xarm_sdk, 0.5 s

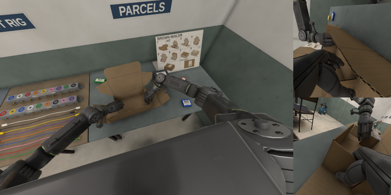R 450 -132 18, -26 7 -96, -11 99 10, 0, tips 13 34 104, 18 44 106, 3 43 104, -11 41 101, -23 39 91. L 455 99 49, 55 -2 -84, -3 100 -4, 59, tips 12 -3 104, 18 -73 106, 3 -75 105, -11 -76 103, -23 -75 92. Base. Head -16 58. Camera 118 -18 661, 50 -14 -85, -27 -96 0
right.set_servo_cartesian([449.7, -131.5, 18.4, 173.8, -14.3, -172.4])
right.set_gripper_position(0)
right.move_thumb(12.9, 33.7, 103.7)
right.move_index(18.0, 43.6, 105.8)
right.move_middle(3.3, 43.1, 104.5)
right.move_ring(-10.7, 40.7, 101.3)
right.move_little(-23.1, 39.3, 90.9)
left.set_servo_cartesian([455.0, 99.2, 48.8, -177.3, 33.0, -177.0])
left.set_gripper_position(624)
left.move_thumb(12.3, -2.6, 104.3)
left.move_index(18.3, -73.3, 105.8)
left.move_middle(2.9, -75.4, 104.9)
left.move_ring(-10.6, -76.0, 102.5)
left.move_little(-22.9, -74.8, 91.7)
base.move(0.0, 0.0, 0.0)
head.move(-15.6, 58.4)

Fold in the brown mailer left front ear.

right.set_servo_cartesian([448.1, -131.8, 14.9, 173.8, -15.6, -172.3])
right.move_thumb(13.5, 63.5, 86.8)
right.move_index(15.1, 21.7, 93.8)
right.move_middle(3.6, 39.7, 103.0)
right.move_ring(-9.4, 35.1, 98.3)
right.move_little(-22.9, 39.4, 90.9)
left.set_servo_cartesian([407.3, 102.9, 106.4, -162.7, 21.9, -162.0])
left.set_gripper_position(630)
left.move_thumb(12.1, -3.0, 103.9)
left.move_index(18.1, -75.7, 105.4)
left.move_middle(2.9, -75.5, 104.9)
left.move_ring(-10.5, -76.2, 102.5)
left.move_little(-23.1, -77.0, 91.5)
